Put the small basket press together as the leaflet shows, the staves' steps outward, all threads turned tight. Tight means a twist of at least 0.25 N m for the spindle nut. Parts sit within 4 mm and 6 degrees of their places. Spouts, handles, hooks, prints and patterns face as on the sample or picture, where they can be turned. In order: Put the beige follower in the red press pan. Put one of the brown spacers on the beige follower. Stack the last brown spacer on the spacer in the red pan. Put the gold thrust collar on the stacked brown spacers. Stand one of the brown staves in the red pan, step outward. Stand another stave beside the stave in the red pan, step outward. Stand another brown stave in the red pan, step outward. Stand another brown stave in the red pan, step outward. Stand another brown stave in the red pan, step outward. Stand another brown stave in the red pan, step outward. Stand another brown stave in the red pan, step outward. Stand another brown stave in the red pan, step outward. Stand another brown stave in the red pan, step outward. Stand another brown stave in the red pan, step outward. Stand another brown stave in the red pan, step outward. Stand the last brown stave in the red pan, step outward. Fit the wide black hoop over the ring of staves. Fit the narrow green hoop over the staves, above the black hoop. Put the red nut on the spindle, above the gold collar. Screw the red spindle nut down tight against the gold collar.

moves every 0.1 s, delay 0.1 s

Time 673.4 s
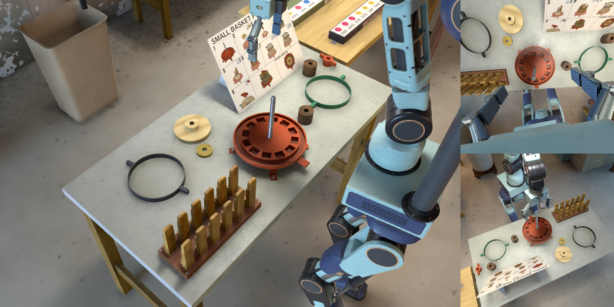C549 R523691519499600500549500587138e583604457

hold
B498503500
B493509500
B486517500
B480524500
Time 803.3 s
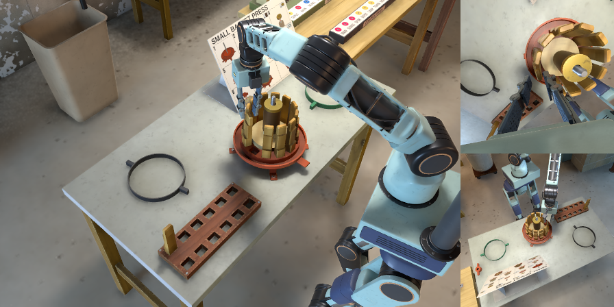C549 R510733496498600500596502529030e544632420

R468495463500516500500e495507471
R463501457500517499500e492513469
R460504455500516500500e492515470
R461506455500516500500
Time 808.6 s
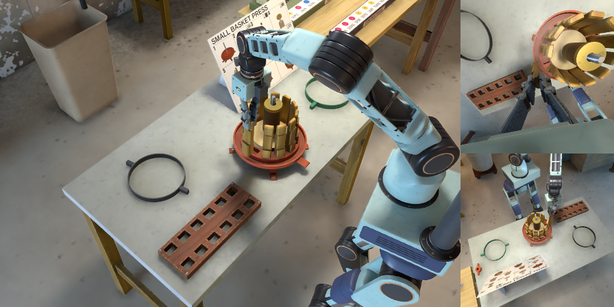C549 R515732487499600499570502571011e552624417

R512498516501492499500
hold
hold
hold
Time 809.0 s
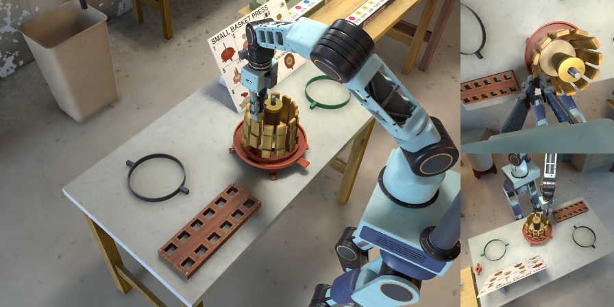C549 R518731492500600500565500576011e552623420

hold
R500504500500500501500
R500509500
R501512500
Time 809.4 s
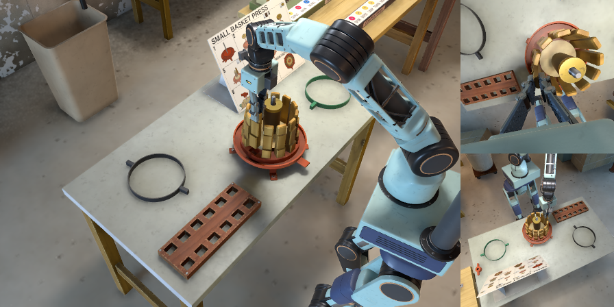C549 R518733492499600500565501576011e552624420

R500513499499500501500
R500514499
R501514500
R500514500
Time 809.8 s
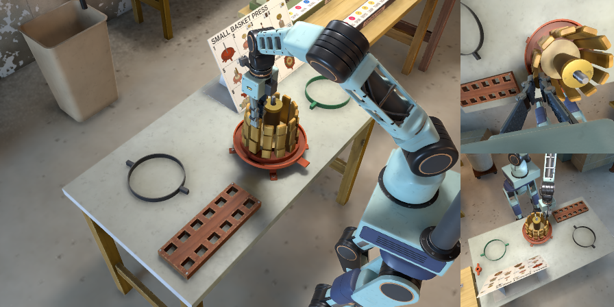C549 R519739491498600499565502576011e550625422

R499514500e492508501
R500509500
hold
hold
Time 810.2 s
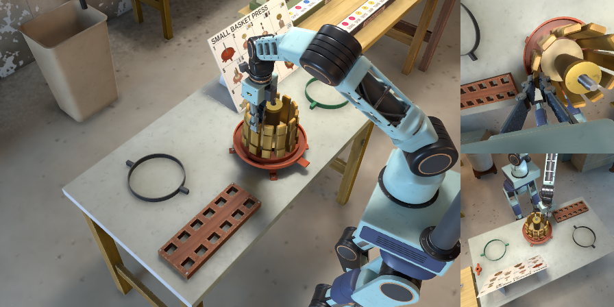C549 R518743491498600499565502576011e548628422

R500500500500500500519
hold
hold
hold
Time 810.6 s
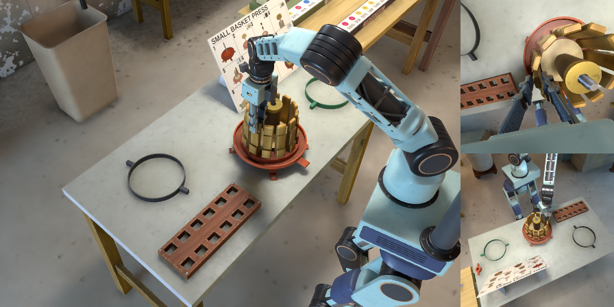C549 R519743491498600499565502576030e548628422

hold
hold
R500498500
R500494500
R499488500
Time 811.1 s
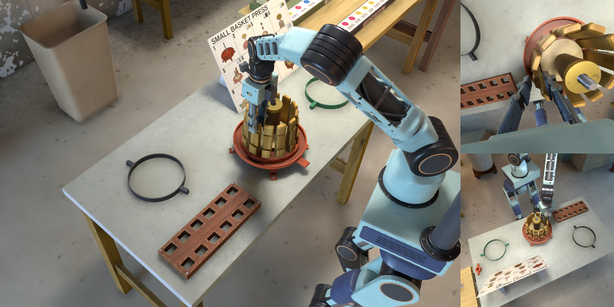C549 R519742491498600499565502576030e549627422

R499482500
R498477499501499501500
R494475497503498503500
R486482492505497506500
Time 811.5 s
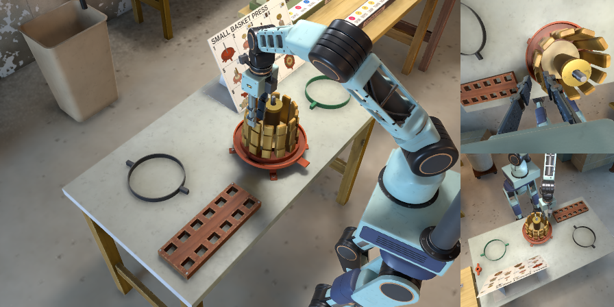C549 R517733491496600501564502577030e554622420

R475496486507497508500
R465512481508497509503e502499480
R459526477509496510500e496505481
R458534476509495510500e492509487
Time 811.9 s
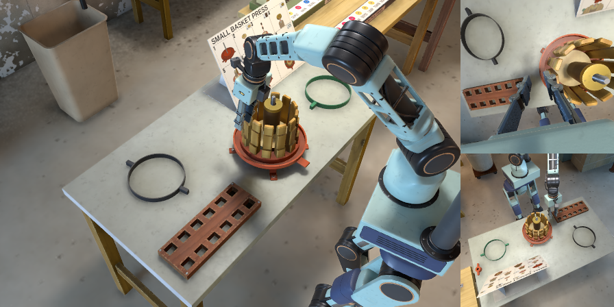C549 R503736483482598512559501580033e556621412

R459538477508496510500e488512492
R459539477507497510500e485514498
R459541476506497509500e483516504
R466534480505497508500e486513510
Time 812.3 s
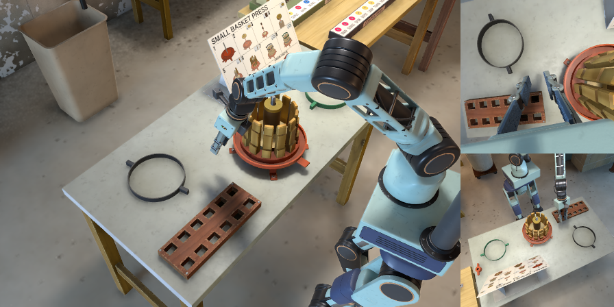C549 R485753472468592521555501583033e549628410

R477523486504497506500
R483516490502498504500
R485514492501499504500
R486515492502499503500
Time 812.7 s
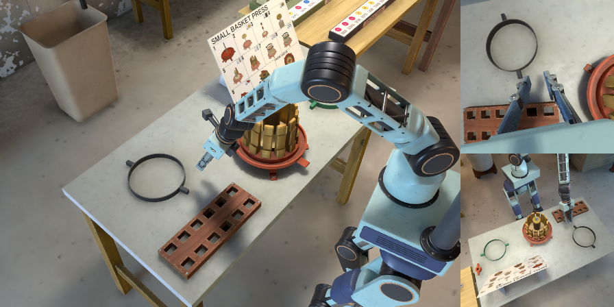C549 R477762467461589523553501585033e546631415

R489515493502499502503e488515489
R481519488502498504500e478536452
R468524483504497507500e476551439
R469523485505498507500e482549450
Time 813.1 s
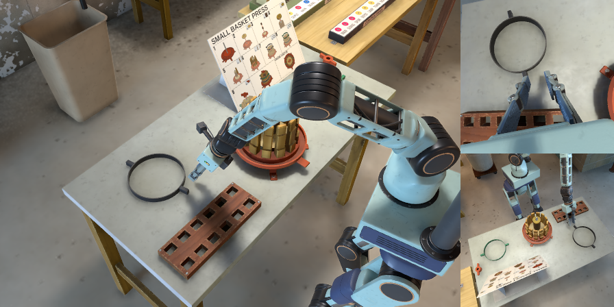C549 R469771462456586526550500586036e538644402

R477517489504498506500e489537466
R488509494502499504500e494523481
R496503498
hold
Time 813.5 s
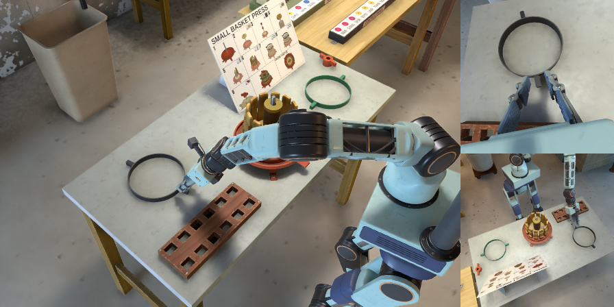C549 R463776458451582528549500587036e535654393

hold
R500502500
R500509500499500500500
R500515499
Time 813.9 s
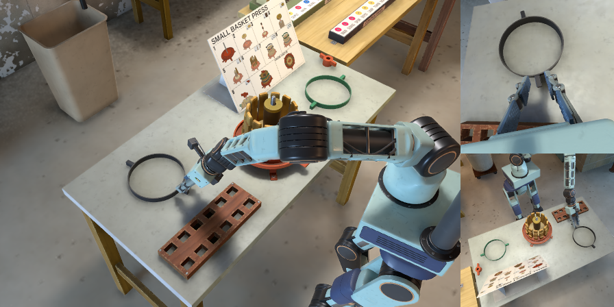C549 R463777458450582527549501587036e535655393

R500519499
R500518499500500500464
R500511500
hold
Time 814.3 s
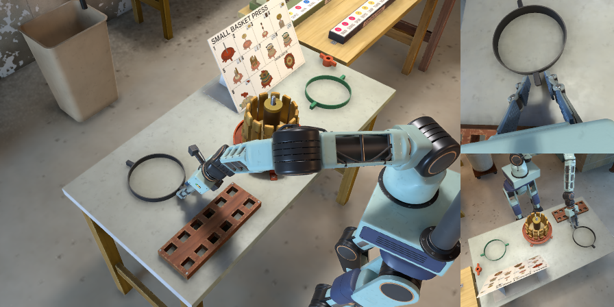C549 R462784458450583527549501587036e533662391

hold
hold
hold
hold
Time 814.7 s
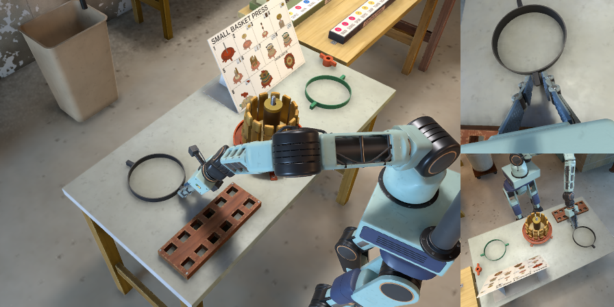C549 R463784458451583527549501587014e533662390

hold
R500499500
R500494501498500497500
R499488501496500494500
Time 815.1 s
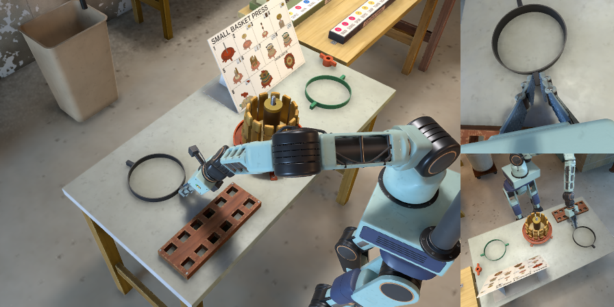C549 R463784458452584527549501587014e533660393

R499487501495500493500e504462553
R498488502496500495500e505474541
R495487502498499497500e504486523
R493487503498499498500e502497500
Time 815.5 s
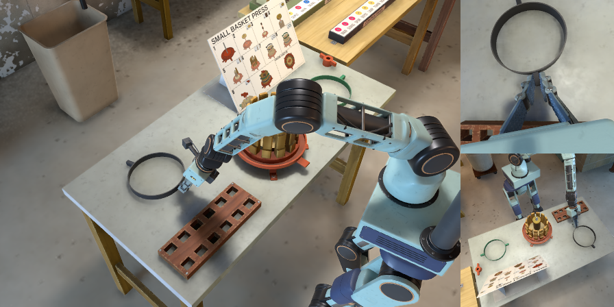C549 R462778459460589522549501587014e534648410

R494487502499500497500e500505484
R497488501499500496500e499506482
R498489502499500497500
R497487503498501496500
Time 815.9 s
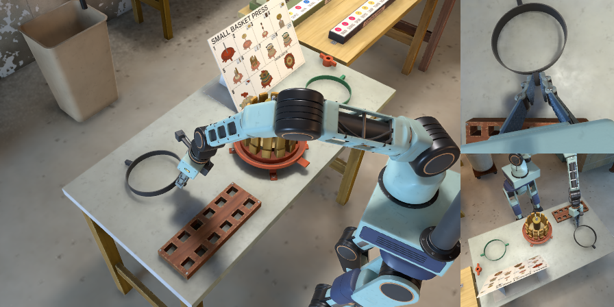C549 R460773460465592519549501587014e534650404

R492477505494501492500
R488466507492500487500
R484462511491500484500
R483463511491500484500
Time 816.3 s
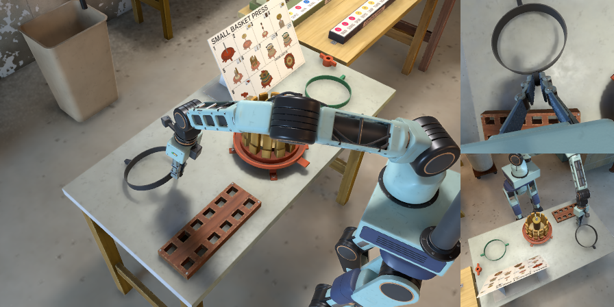C549 R456760462484598508549501587014e531656408

R484468510492500487500
R488473508493500491500
R493478504496500496500
R496482501
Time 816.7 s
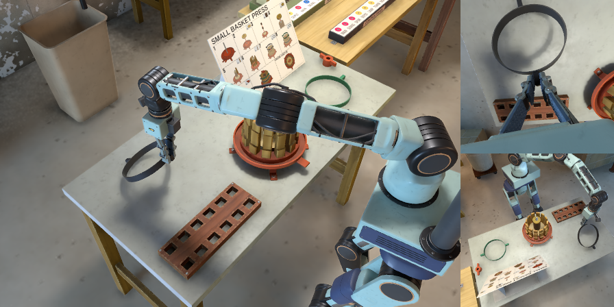C549 R451749466501600499550500587014e527665425

R498484499
R499486499
R499492500
hold
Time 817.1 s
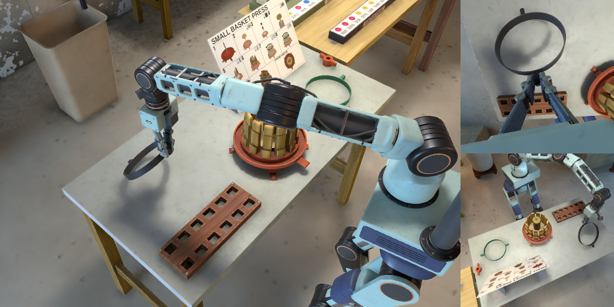C549 R451743465501600499550501587014e527663426

hold
hold
R503497502501498501500
R508495504501496501500
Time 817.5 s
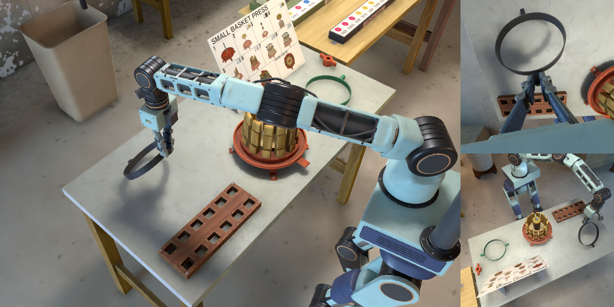C549 R451743466501600499549501587014e528663425

R516490508500493501500e503486492
R523486512500490500500e506480492
R531482517501486500500
R539479520501483500500
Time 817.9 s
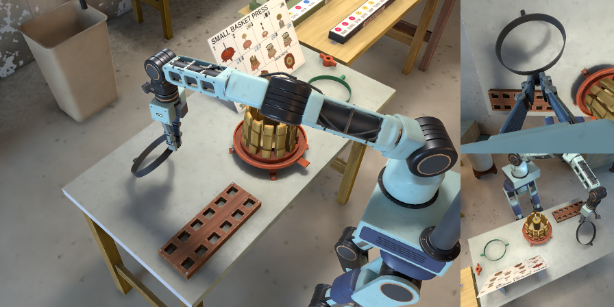C549 R460738471500600499535501594014e531653422

R546476523501480500500
R550474526501478499500
R552472528501477499500e523464504
R552472528500477500500e525467506
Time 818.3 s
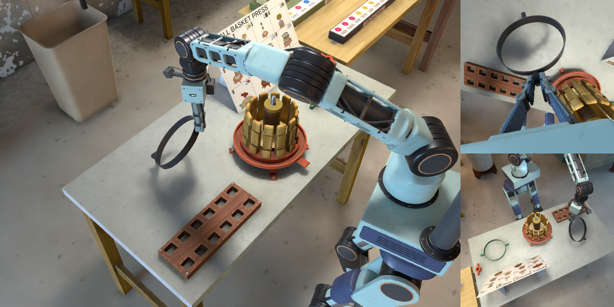C549 R481728483501600500503500600014e541636422

R551473527500477500500
R552472528501477500500
R552472528501477499500
R551473528500477499500
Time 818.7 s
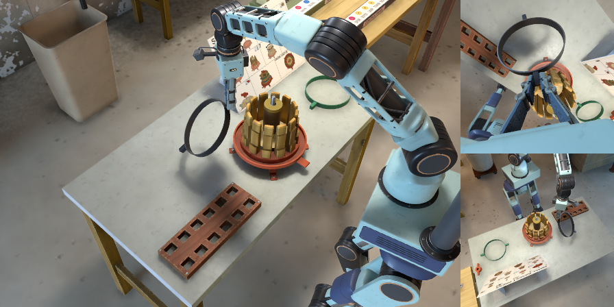C549 R504716495501600501469499595014e554622426

R550473528500477500500e529478513
R551473528500477500500
R547475525500479500500
R542478522500481500500
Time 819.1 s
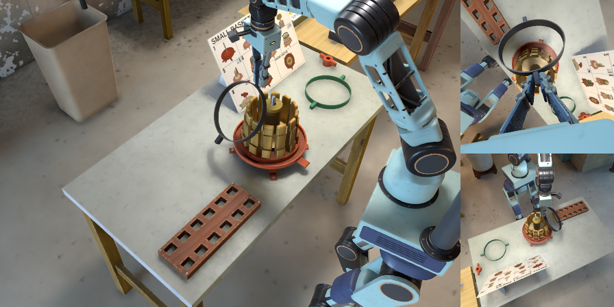C549 R525705507500600502439499579014e567613432

R533482518500485500500
R526485514500488500500
R517490509500492500500
R510494506500495501500
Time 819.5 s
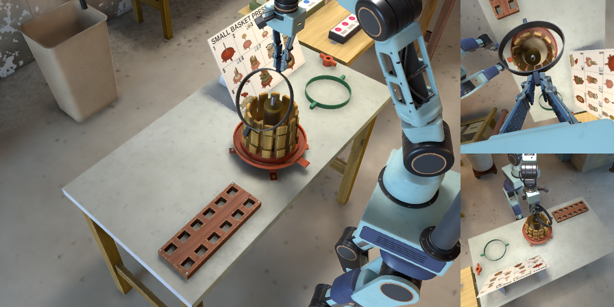C549 R537699514500600503425499566014e575610435

R504497502
hold
R500499500
R500499500499500500500
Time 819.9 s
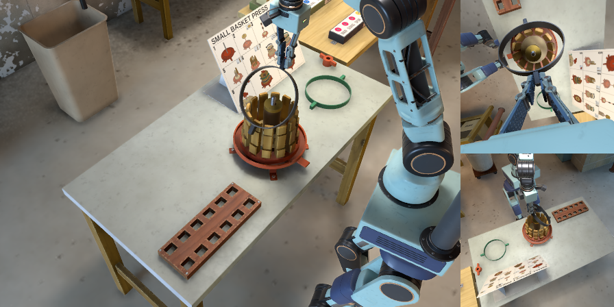C549 R538699514500600503424498564014e576609435

hold
hold
R503506502497500503500
R505514505494500506500
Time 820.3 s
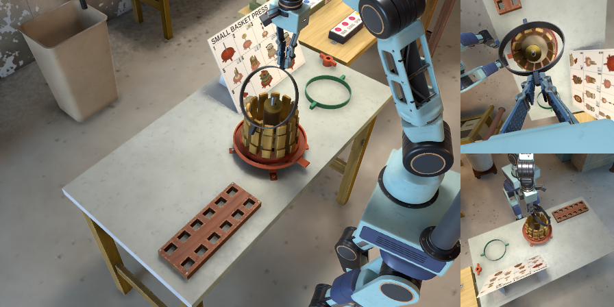C549 R538700515499600501423499564014e575610437

R508520509491501508500e493508520
R509523510490501509500e492511526
R509524510490500509500
R509524510490500509500
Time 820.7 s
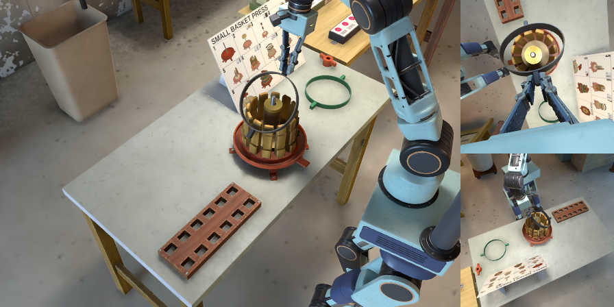C549 R542710519487598487424499565014e572614447

R509524510490500510500
R509525509490500509500
R509525509492500507500
R507524508495500505500
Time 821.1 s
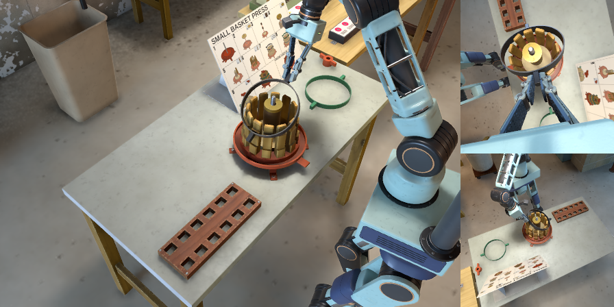C549 R546721523475593473424499565014e572621462

R507521507495500505500
R507520507495501505500
R507518508495501505500
R507517507495500504500
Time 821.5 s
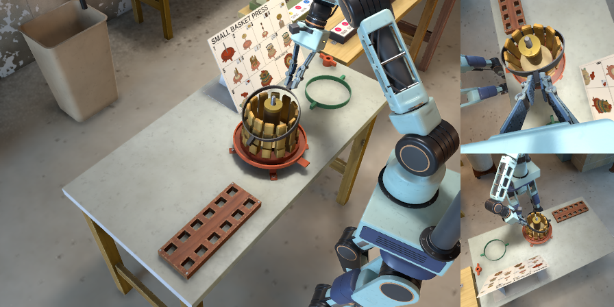C549 R548730526468588465424498565014e573629473

R507517507496500504500e501518519
R506517507496500504500
R505516506495500504500
R505516505496500504500
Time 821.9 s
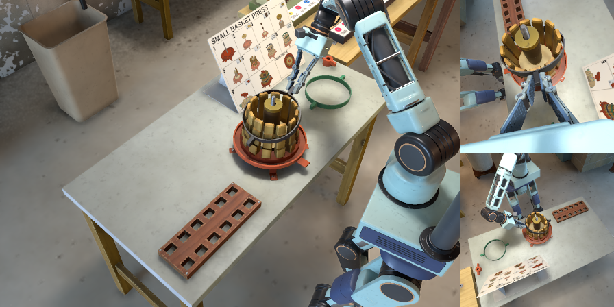C549 R550738529462582457424499565014e574637482

R504518503497501503500
R503519502498501502500
R502520502498500501500
R501520502498500502500
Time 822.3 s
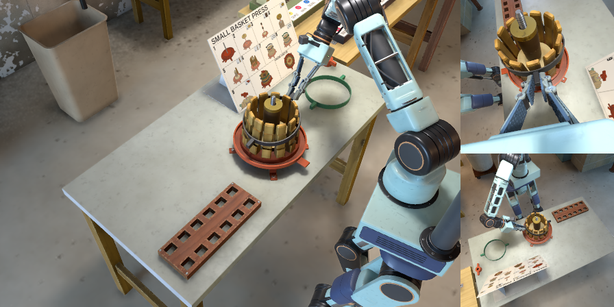C549 R551746529458577453424498565014e576644489

R502520502497500502500
R502520501497500503500
R501519500496500504500
R500516500495500504500e504521512
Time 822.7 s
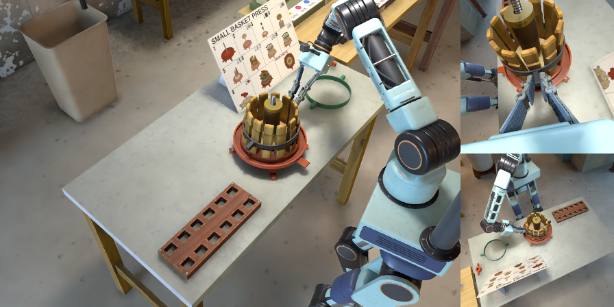C549 R551755530454572448424498565014e579653495

R501514501496500504500e502520510
R500512500496500504500e504517508
R500508500e504509504
hold
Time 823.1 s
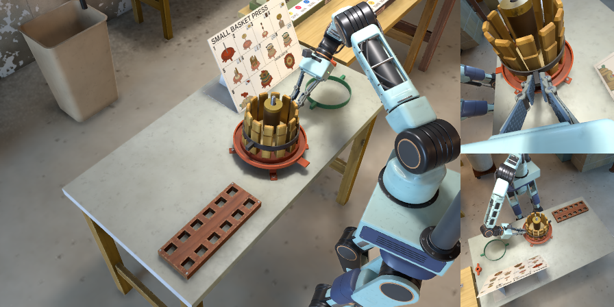C549 R552760530450566444424499565014e581661499

hold
hold
R500501500501500499522
hold
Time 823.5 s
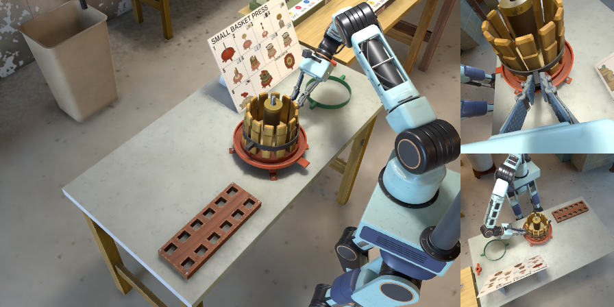C549 R552760530450566444424498565016e580661499

R500500500500500500500
hold
hold
hold
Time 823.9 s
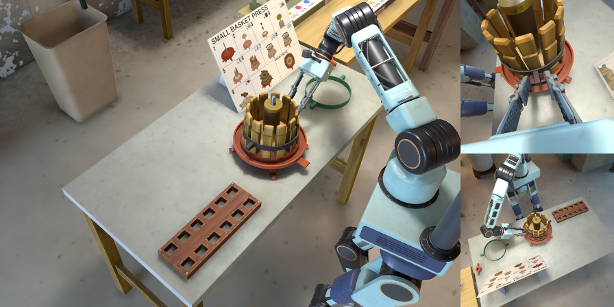C549 R552760530450566444424498565036e580661499

R499497500
R500488500
R500475500
R500458500
R500450500499500500500e502472487
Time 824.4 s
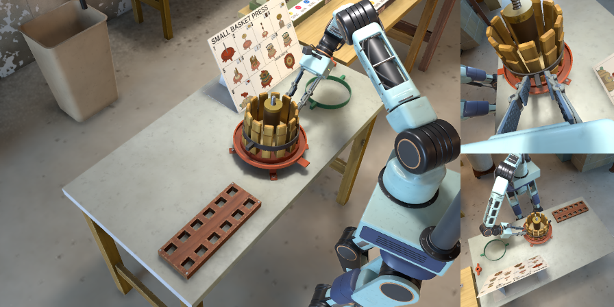C549 R552752530450567444424498565036e581654496

R501459499e501479489
R500475499e501488494
R500489500
R500497500
